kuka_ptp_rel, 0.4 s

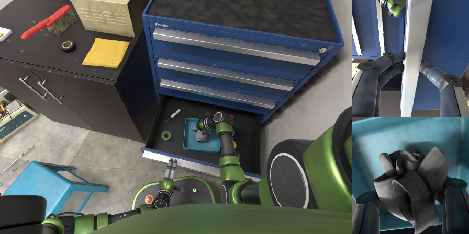R joints 13 -6 87 41 -74 89, 444 -233 44, 6 -3 -100, -37 -93 0, 24, tips 0 -20 146, 12 21 146, -12 21 146. L joints -89 -26 92 -52 -55 91, 283 -34 120, 91 -41 -7, -7 3 -100, 13, tips 0 15 144, 12 -15 145, -12 -15 145. Torso joints 351. Base. Camera 94 -12 979, 46 -8 -89, -18 -98 0

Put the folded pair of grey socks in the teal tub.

R: PTP_REL {A1 0.03, A2 0.26, A3 -1.02, A4 0.16, A5 0.56, A6 -0.54}
R: GRIP(74.3)
R: SET_thumb({thumb_x 0.0, thumb_y -29.9, thumb_z 1.4})
R: SET_index({index_x 0.0, index_y 28.5, index_z 1.2})
R: SET_middle({middle_x 0.0, middle_y 28.3, middle_z 1.4})
L: GRIP(0.0)
